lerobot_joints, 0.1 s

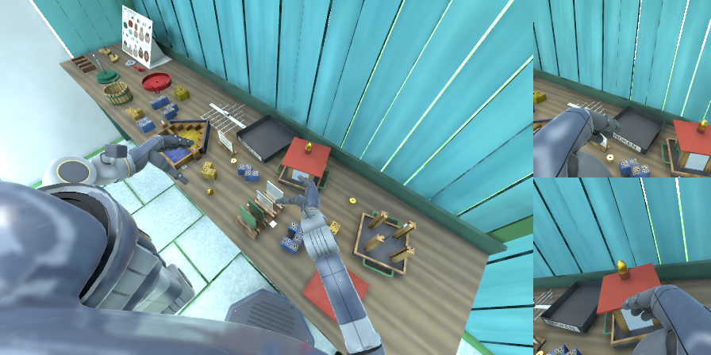R joints 7 -5 -42 94 -26 -28 92, 469 67 1045, 36 74 -57, 91 -41 4, 96, tips 15 -12 123, 21 106 124, 4 106 125, -13 107 122, -28 104 102. L joints 83 11 -20 121 64 -100 2, 367 344 1207, 35 -59 -73, -92 -37 -14, 96, tips 15 12 123, 21 -106 124, 4 -106 125, -13 -107 122, -28 -104 102. Torso joints 801. Base. Head 19 56. Camera 100 25 1651, 53 18 -83, 32 -95 0
{"right_j1.pos": 7.2, "right_j2.pos": -4.6, "right_j3.pos": -42.0, "right_j4.pos": 94.0, "right_j5.pos": -26.5, "right_j6.pos": -28.5, "right_j7.pos": 91.7, "right_grip.pos": 100, "right_thumb_x.pos": 15.0, "right_thumb_y.pos": -12.1, "right_thumb_z.pos": 123.1, "right_index_x.pos": 21.1, "right_index_y.pos": 105.7, "right_index_z.pos": 124.2, "right_middle_x.pos": 4.0, "right_middle_y.pos": 106.4, "right_middle_z.pos": 125.3, "right_ring_x.pos": -12.5, "right_ring_y.pos": 106.7, "right_ring_z.pos": 121.6, "right_little_x.pos": -28.1, "right_little_y.pos": 104.4, "right_little_z.pos": 102.2, "left_j1.pos": 83.3, "left_j2.pos": 10.6, "left_j3.pos": -20.5, "left_j4.pos": 120.6, "left_j5.pos": 63.6, "left_j6.pos": -99.7, "left_j7.pos": 1.7, "left_grip.pos": 100, "left_thumb_x.pos": 15.0, "left_thumb_y.pos": 12.0, "left_thumb_z.pos": 123.1, "left_index_x.pos": 21.1, "left_index_y.pos": -105.6, "left_index_z.pos": 124.2, "left_middle_x.pos": 4.0, "left_middle_y.pos": -106.2, "left_middle_z.pos": 125.3, "left_ring_x.pos": -12.6, "left_ring_y.pos": -106.9, "left_ring_z.pos": 121.5, "left_little_x.pos": -28.2, "left_little_y.pos": -104.4, "left_little_z.pos": 102.2, "t1.pos": 800.9, "forward.pos": 0.0, "left.pos": 0.0, "turn_left.pos": 0.0, "pan.pos": 19.0, "tilt.pos": 55.6}

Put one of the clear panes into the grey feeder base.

{"right_j1.pos": 6.7, "right_j2.pos": -2.9, "right_j3.pos": -44.2, "right_j4.pos": 91.9, "right_j5.pos": -30.7, "right_j6.pos": -29.0, "right_j7.pos": 97.7, "right_grip.pos": 100, "right_thumb_x.pos": 14.9, "right_thumb_y.pos": -12.0, "right_thumb_z.pos": 123.1, "right_index_x.pos": 21.1, "right_index_y.pos": 105.6, "right_index_z.pos": 124.3, "right_middle_x.pos": 3.9, "right_middle_y.pos": 105.3, "right_middle_z.pos": 125.3, "right_ring_x.pos": -12.6, "right_ring_y.pos": 105.7, "right_ring_z.pos": 121.6, "right_little_x.pos": -28.2, "right_little_y.pos": 104.3, "right_little_z.pos": 102.2, "left_j1.pos": 83.2, "left_j2.pos": 10.7, "left_j3.pos": -20.5, "left_j4.pos": 120.5, "left_j5.pos": 63.6, "left_j6.pos": -99.6, "left_j7.pos": 1.7, "left_grip.pos": 100, "left_thumb_x.pos": 15.0, "left_thumb_y.pos": 11.9, "left_thumb_z.pos": 123.1, "left_index_x.pos": 21.1, "left_index_y.pos": -105.6, "left_index_z.pos": 124.2, "left_middle_x.pos": 4.0, "left_middle_y.pos": -106.2, "left_middle_z.pos": 125.3, "left_ring_x.pos": -12.6, "left_ring_y.pos": -106.9, "left_ring_z.pos": 121.5, "left_little_x.pos": -28.2, "left_little_y.pos": -104.4, "left_little_z.pos": 102.2, "t1.pos": 800.8, "forward.pos": 0.0, "left.pos": 0.0, "turn_left.pos": 0.0, "pan.pos": 19.0, "tilt.pos": 55.6}
